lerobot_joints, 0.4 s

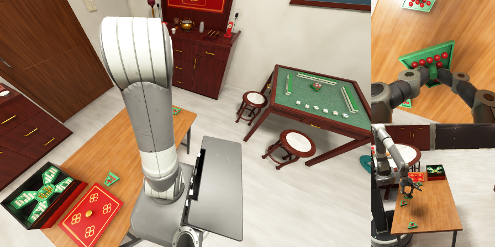R joints 83 11 17 123 -11 54 -98, 248 -386 197, 9 2 -100, 96 27 9, 7, tips 0 -16 175, 30 123 158, 0 14 177, -30 114 166. Torso joints 751. Base. Head -76 53. Camera -42 85 812, 15 -58 -80, -97 -25 0
{"j1.pos": 83.1, "j2.pos": 10.6, "j3.pos": 17.0, "j4.pos": 122.6, "j5.pos": -11.3, "j6.pos": 53.8, "j7.pos": -98.4, "grip.pos": 5, "thumb_x.pos": 0.0, "thumb_y.pos": -16.4, "thumb_z.pos": 175.4, "index_x.pos": 30.3, "index_y.pos": 123.1, "index_z.pos": 157.8, "middle_x.pos": 0.0, "middle_y.pos": 13.8, "middle_z.pos": 177.4, "ring_x.pos": -30.3, "ring_y.pos": 114.5, "ring_z.pos": 165.7, "t1.pos": 751.3, "forward.pos": 0.0, "left.pos": 0.0, "turn_left.pos": 0.0, "pan.pos": -75.7, "tilt.pos": 53.3}

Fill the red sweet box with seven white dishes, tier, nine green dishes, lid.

{"j1.pos": 72.3, "j2.pos": 3.9, "j3.pos": 21.5, "j4.pos": 131.0, "j5.pos": -8.1, "j6.pos": 49.5, "j7.pos": -75.4, "grip.pos": 0, "thumb_x.pos": 0.0, "thumb_y.pos": -5.7, "thumb_z.pos": 171.3, "index_x.pos": 30.3, "index_y.pos": 123.1, "index_z.pos": 157.7, "middle_x.pos": 0.0, "middle_y.pos": -2.9, "middle_z.pos": 170.4, "ring_x.pos": -30.3, "ring_y.pos": 114.8, "ring_z.pos": 165.2, "t1.pos": 751.3, "forward.pos": -0.1, "left.pos": 0.0, "turn_left.pos": 0.0, "pan.pos": -75.7, "tilt.pos": 53.2}
